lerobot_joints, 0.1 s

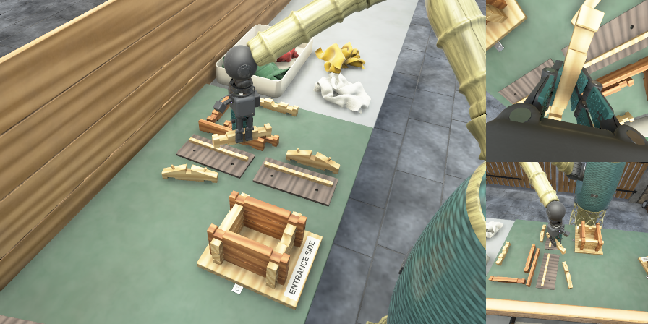R joints 130 34 43 105 -62 -64 -3, 734 -176 174, 0 -1 -100, 81 -59 1, 23. Torso joints 613. Base. Camera 231 499 880, 42 -57 -70, -81 -59 -1
{"j1.pos": 129.8, "j2.pos": 33.6, "j3.pos": 42.7, "j4.pos": 104.9, "j5.pos": -61.7, "j6.pos": -63.6, "j7.pos": -3.2, "grip.pos": 21, "t1.pos": 612.9, "forward.pos": 0.0, "left.pos": 0.0, "turn_left.pos": 0.0}

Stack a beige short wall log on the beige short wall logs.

{"j1.pos": 129.8, "j2.pos": 31.3, "j3.pos": 45.7, "j4.pos": 108.0, "j5.pos": -61.4, "j6.pos": -63.4, "j7.pos": -7.0, "grip.pos": 0, "t1.pos": 611.6, "forward.pos": 0.2, "left.pos": 0.0, "turn_left.pos": 0.0}
